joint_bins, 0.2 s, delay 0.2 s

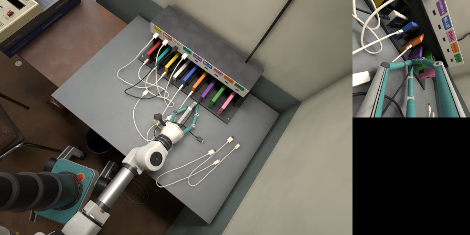R joints -18 9 15 93 -41 -4 116, 526 -493 33, 92 -29 -26, -14 -86 48, 0, tips 0 -2 199, 6 2 198, -6 1 201. Torso joints 465. Base. Camera 180 -464 841, 32 3 -95, 33 -94 8

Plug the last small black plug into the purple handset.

127 128 128 129 128 128 128 28 128 119 130 136 132 130 118 134 130 128 128 128 128
